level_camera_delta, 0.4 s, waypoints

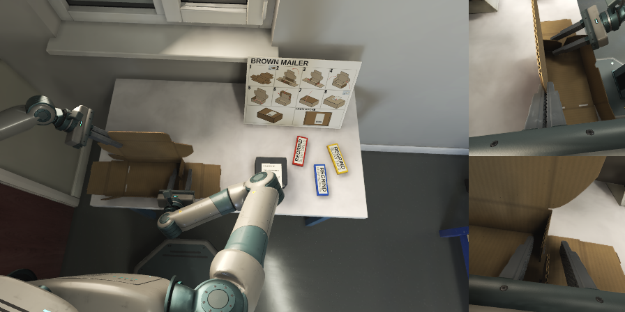R -202 1141 330, 2 52 85, 100 0 -3, 50. L -408 978 391, 58 81 -8, -3 -7 -100, 2. Base. Camera 1969, 0 94 33, 100 0 0

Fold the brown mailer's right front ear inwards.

R501501508500500500500 L499508499497501500498 B500500500
